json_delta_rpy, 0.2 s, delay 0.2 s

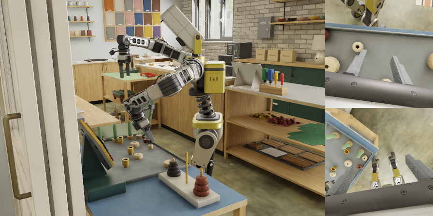R 465 -23 1183, 0 0 -100, 0 -100 0, 110. L 239 314 906, -36 -22 -90, -53 85 1, 53. Base. Camera -126 1788 1417, 19 -95 -23, -98 -19 -3

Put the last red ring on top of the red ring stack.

{"left": {"position": {"x": 18.0, "y": -42.5, "z": -2.4}, "rotation": {"roll": 0.3, "pitch": 0.0, "yaw": 1.6}}}
